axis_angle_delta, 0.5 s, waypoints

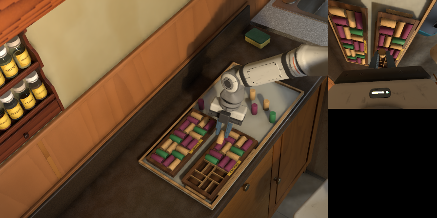R 479 163 1022, 5 25 -97, -91 -39 -15, 21. Base. Camera -170 787 2174, 56 -36 -74, -66 -74 -14

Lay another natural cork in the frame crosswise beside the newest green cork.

position: 0.1 6.8 -2.7; rotation: 0.84 0.42 -0.34 21.7; gripper: 1.5
base: 0.0 0.0 0.0
